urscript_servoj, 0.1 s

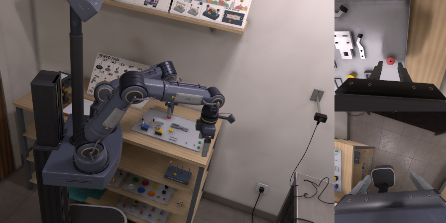R joints -16 30 -7 72 -16 82 13, 528 -189 360, 0 0 -100, 0 -100 0, 110. L joints 9 65 -65 76 51 55 83, 445 534 49, -1 0 -100, 44 90 -1, 42. Torso joints 585. Base. Camera 272 -1218 1136, 7 85 -52, 99 -1 13
servoj([-0.2826, 0.5270, -0.1257, 1.2520, -0.2854, 1.4315, 0.2218]) # right
rq_move(0) # right
servoj([0.1502, 1.1365, -1.1259, 1.3263, 0.8988, 0.9616, 1.4411]) # left
rq_move(158) # left
set_torso([0.585])
set_base([0.000, 0.000, 0.0000])

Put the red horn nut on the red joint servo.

servoj([0.1522, 1.1361, -1.1213, 1.3324, 0.9044, 0.9480, 1.4337]) # left
set_base([0.000, 0.000, -0.0005])
